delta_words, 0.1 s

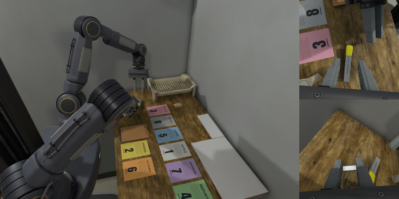R -140 594 820, -17 52 84, 72 -51 46, 24. L -76 544 889, -4 91 -42, -100 1 10, 32. Base. Camera 1572, -1 57 82, 100 3 0

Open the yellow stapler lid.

R left 19 down 9 away 23 tipnear 4 cw 11 tipleft 19 close 2 L right 0 tipaway 0 B500500500
